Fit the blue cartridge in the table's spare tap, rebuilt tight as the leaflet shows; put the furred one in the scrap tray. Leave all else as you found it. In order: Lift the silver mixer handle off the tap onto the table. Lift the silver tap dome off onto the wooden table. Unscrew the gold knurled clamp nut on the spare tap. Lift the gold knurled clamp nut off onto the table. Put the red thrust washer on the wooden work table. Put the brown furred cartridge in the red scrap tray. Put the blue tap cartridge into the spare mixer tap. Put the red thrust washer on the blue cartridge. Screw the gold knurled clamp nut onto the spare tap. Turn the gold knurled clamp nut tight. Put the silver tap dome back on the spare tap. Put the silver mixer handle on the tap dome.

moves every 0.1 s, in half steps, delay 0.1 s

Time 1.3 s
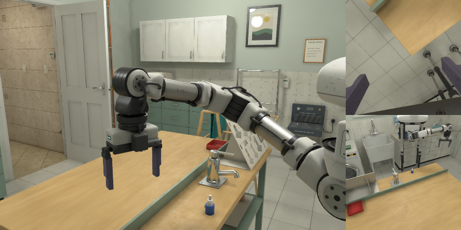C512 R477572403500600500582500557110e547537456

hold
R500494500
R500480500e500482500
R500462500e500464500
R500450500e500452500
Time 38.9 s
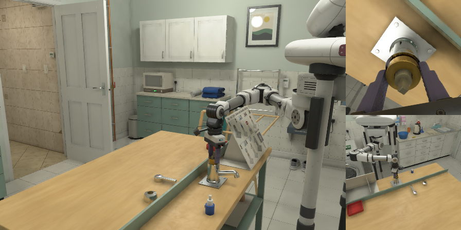C512 R547620554500600501464500593055e616550610

R501500498500508500500
R503500499500546500500
R502500501500586500500
R500500500500608500500
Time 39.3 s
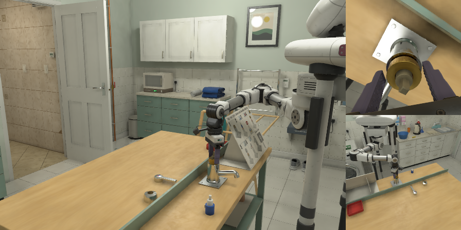C512 R547620554500600500484500599057e616550610

R500500500500612500500
R500500500500614500500
R500500500500614500500
R500500500500614500500e502498501
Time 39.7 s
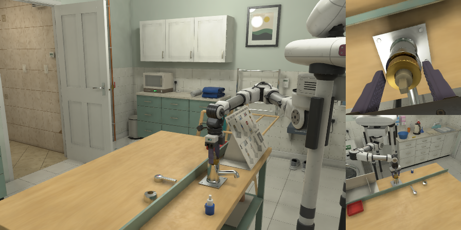C512 R547620554500600500559500581057e616548610

R500500500500614500500
R500500500500614500500
R500500500500612500500
R500500500500612500500
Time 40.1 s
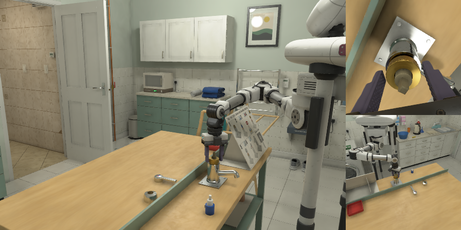C512 R547620554500600500599500513057e616546610

R500500500501614498500
R500500500501614498500
R500500500500614500500
R500500500500612500500
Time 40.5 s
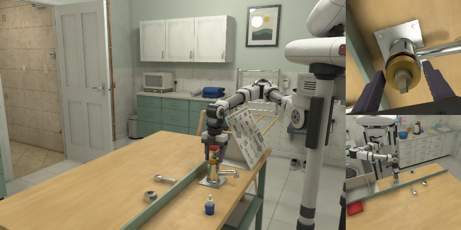C512 R547620554500600500579500438057e616544609

R500500500500612500500
R500500500500614500500
R500500500500614500500
R500500500500614500500
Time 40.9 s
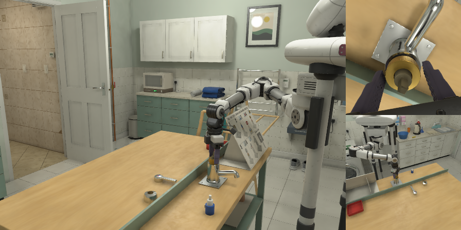C512 R547620554500600500510500401057e616541608

R500500500501612498500
R500500500501612498500
R500498500500614500500
R502498501500614500500
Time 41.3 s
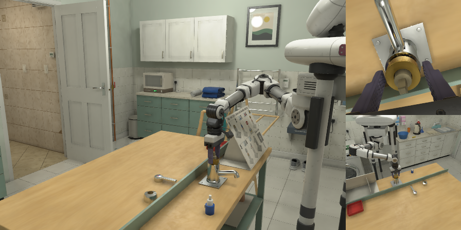C512 R547620554500600500436500423057e615537607

R502500501500614500500
R500500500501614498500
R500500500501606498500
R500500500500568500500
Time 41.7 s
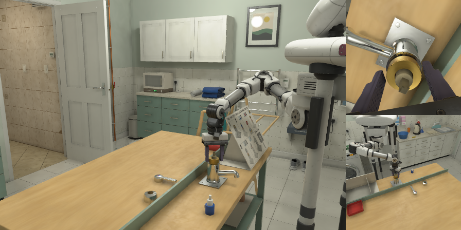C512 R547620554500600500400500493057e615533606

R500500500500528500500
hold
R499500502500500500460
R500500500500498500460
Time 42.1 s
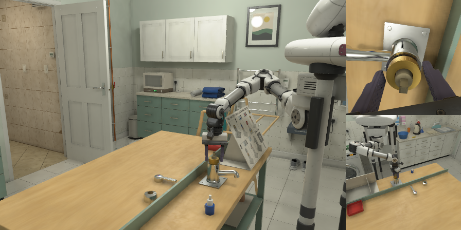C512 R547620554500600500401500514057e615531605

R500500500500498500460
R500500500500500500460
R500500500500500500490
R500500500500500500490
R500500500500492500490
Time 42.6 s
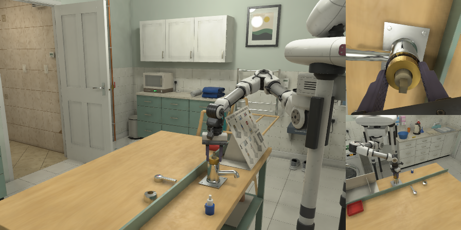C512 R547620554500600500401500514046e615531605

R500500500500456500500
R500500500500414500500
R500500500500392500500
R500500500499388502500
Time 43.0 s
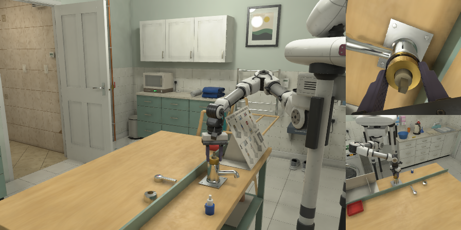C512 R547620554500600500401500484046e615533606

R500500500499386502500
R500500500499386502500
R500500500497386501500e506526507
R500500500497386501500
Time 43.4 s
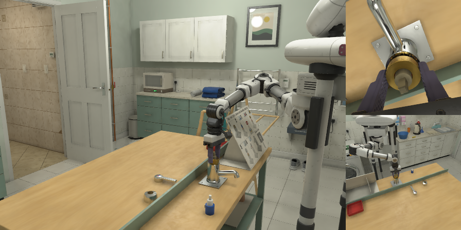C512 R547620554500600501443501418046e615536607

R500500500497386501500
R500500500497386501500
R500500500497388501500
R500500500497388501500
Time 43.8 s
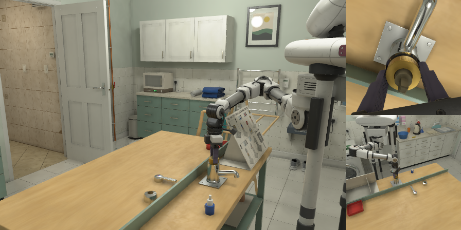C512 R547619554500600501519501402046e616540608

R500500500498386499500
R500500500498386499500
R500500500498386499500
R500500500498386499500
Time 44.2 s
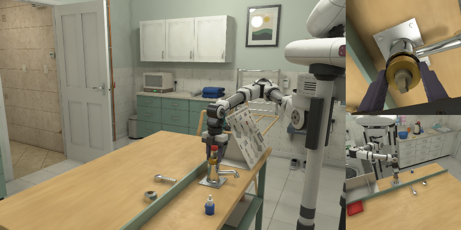C512 R547619554500600501584501445046e616543609

R500500500498386499500
R500500500498386499500
R500500500498386499500
R500500500500388500500
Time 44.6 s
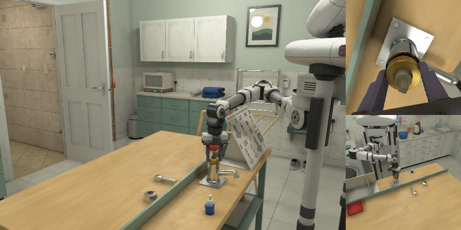C512 R547619554500600500597500523046e617546609

R500500500500388500500
R500500500500386500500
R500500500499386502500
R500500500499386502500
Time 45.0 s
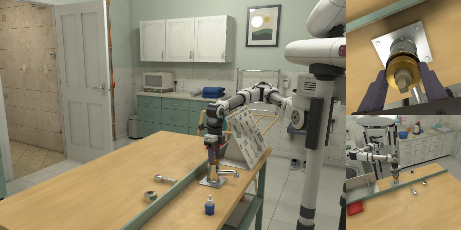C512 R547619554500600500552500586046e616548610

R501500498499386502500
R501500498497394501500
R501500498498430499500
hold
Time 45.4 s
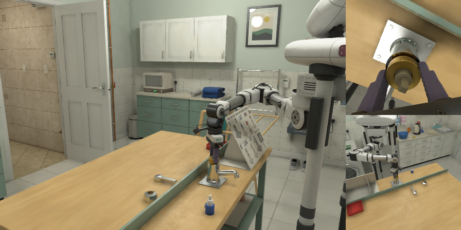C512 R547619554500600500476500597046e617549610

hold
R500500500498500499500
hold
hold
R501500498498500499511
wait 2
